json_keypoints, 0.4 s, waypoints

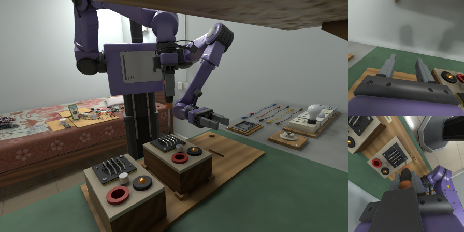R 467 29 1072, 0 0 -100, -100 9 0, 30. L 524 203 948, 94 35 -6, 35 -94 1, 54. Camera 1036 -143 1184, -90 30 -32, 32 95 -4
{"right": {"points": [466.8, 28.7, 1192.4, 491.9, 27.0, 1072.4, 442.4, 31.4, 1072.3]}, "left": {"points": [411.4, 161.4, 955.0, 536.5, 168.5, 948.4, 510.9, 237.6, 948.0]}}

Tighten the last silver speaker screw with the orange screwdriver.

{"right": {"points": [466.8, 28.6, 1197.3, 477.0, 28.6, 1077.3, 456.8, 30.3, 1077.3]}, "left": {"points": [412.0, 161.0, 954.9, 537.2, 168.3, 948.7, 511.4, 237.4, 948.3]}}
